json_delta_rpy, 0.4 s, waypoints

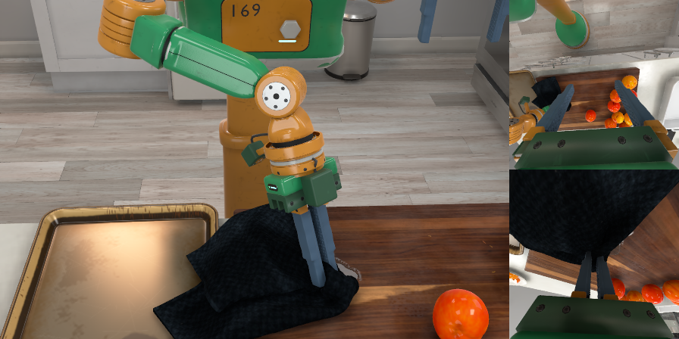R 468 54 66, 37 23 -90, -54 84 0, 8. L 267 241 291, 0 0 -100, 0 100 0, 80. Camera 963 -61 591, -80 5 -59, 5 100 1

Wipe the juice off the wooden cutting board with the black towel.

{"right": {"position": {"x": -46.1, "y": 17.7, "z": -4.6}, "rotation": {"roll": 0.2, "pitch": -0.5, "yaw": -0.1}, "grip": 0.08}, "left": {"position": {"x": 2.5, "y": -0.4, "z": -0.3}, "rotation": {"roll": 0.0, "pitch": 0.1, "yaw": 0.0}}}
